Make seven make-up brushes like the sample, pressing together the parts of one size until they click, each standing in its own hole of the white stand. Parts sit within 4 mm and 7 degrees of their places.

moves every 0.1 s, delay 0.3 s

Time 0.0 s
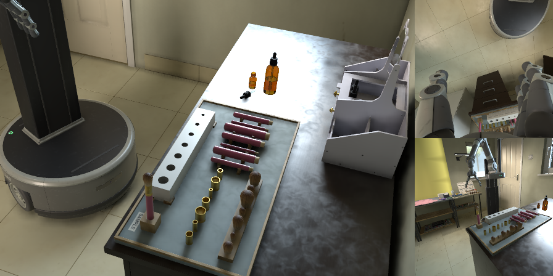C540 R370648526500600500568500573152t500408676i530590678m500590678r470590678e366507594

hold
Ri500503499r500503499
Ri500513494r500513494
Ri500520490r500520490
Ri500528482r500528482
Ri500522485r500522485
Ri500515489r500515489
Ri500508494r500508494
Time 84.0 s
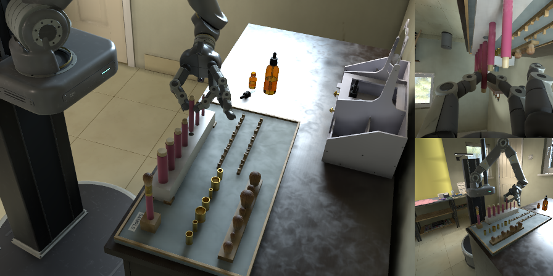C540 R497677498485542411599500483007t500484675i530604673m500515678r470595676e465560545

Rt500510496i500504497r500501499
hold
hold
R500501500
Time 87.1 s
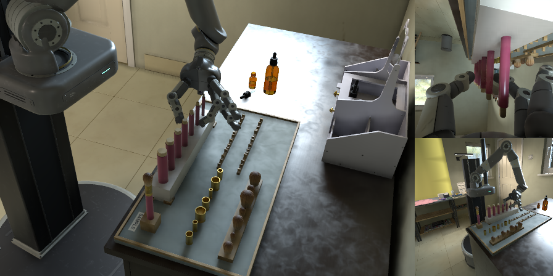C540 R498688498485543411599500483039t500468676i530617663m500530678r470621660e471567547

R500474484510502497500
R500467480514502496500
R503465475517502495500
R507467470519502495500
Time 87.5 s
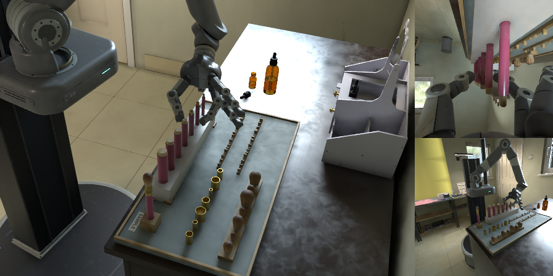C540 R498685496485547413599499483039t500467676i530622659m500530678r470625657e468562543

R514480466520503495500
R521498463520503494500
R527511461520503494500
R530518460520503494500
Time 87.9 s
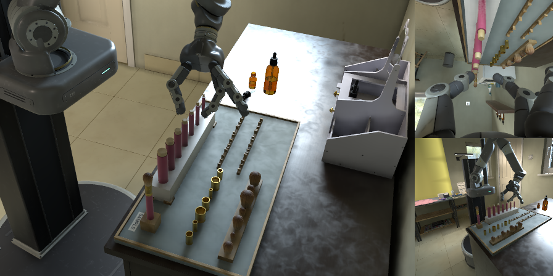C540 R499671486487569428598497480039t500467676i530624657m500530678r470625657e452543523

R530521459519502494500e516508474
R530522460519502494500e521512478
R530522459520503493500e524515473
R530522457520503493500e526519464
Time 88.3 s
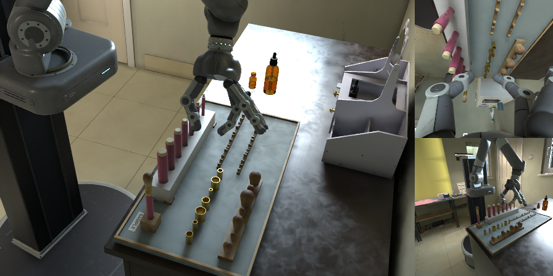C540 R510674469490588453596497474039t500467676i530625657m500530678r470625657e451540508

R528523460519502493500e524523458
R523523469516501494500
R516521479511501496500
R508516490506501498500
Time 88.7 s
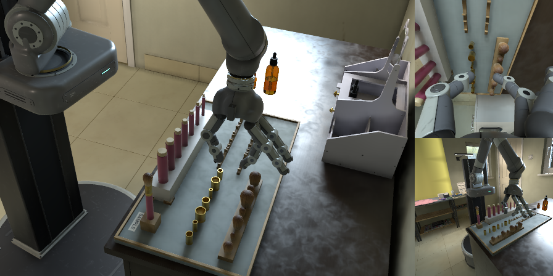C540 R525685449498599484595497468039t500467676i530625657m500530678r470625657e465550491

R503511498503500499500
R501505501501500499500
hold
hold
